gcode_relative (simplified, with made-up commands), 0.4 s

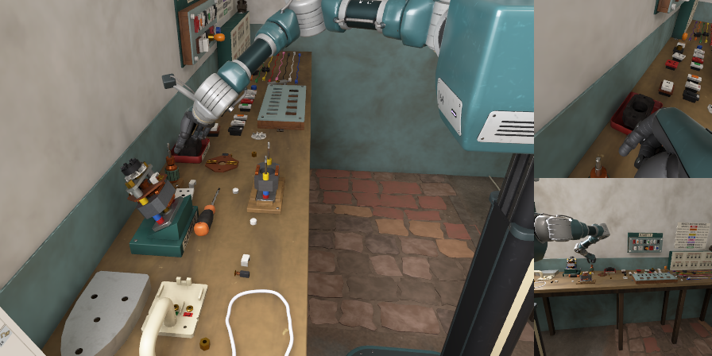R 662 -214 927, 49 8 -87, 15 -99 0, 21, tips 15 22 124, 15 72 125, 6 44 74, -10 40 66, -21 39 60. Base. Camera 346 686 1375, 9 -86 -51, -99 -10 0

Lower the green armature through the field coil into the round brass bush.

G91 G1 X14.5 Y2.5 Z-25.7 A0.0 B0.0 C0.0 S20.7
